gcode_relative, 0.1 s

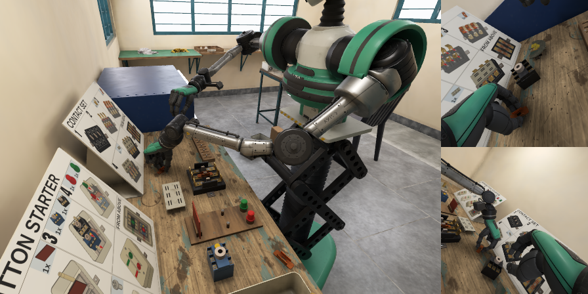R 471 -237 151, 44 32 -84, 68 49 54, 15, tips 15 32 124, 24 62 126, 6 61 125, -10 40 66, -21 40 59. L 565 -88 16, 0 0 -100, -59 81 0, 14, tips 15 -30 125, 24 -59 126, 6 -59 126, -10 -40 66, -22 -40 59. Base. Camera 607 627 504, -30 -81 -50, -94 33 2

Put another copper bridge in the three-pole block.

T2 G91 G1 X-0.6 Y0.2 Z2.0 A0.0 B0.0 C0.0 S0.0
T2 M100 (thumb) 1.0 -5.1 -2.0
T2 M100 (index) -1.1 2.2 -1.0
T2 M100 (middle) 0.0 2.5 -2.0
T2 M100 (ring) 0.0 0.0 -1.0
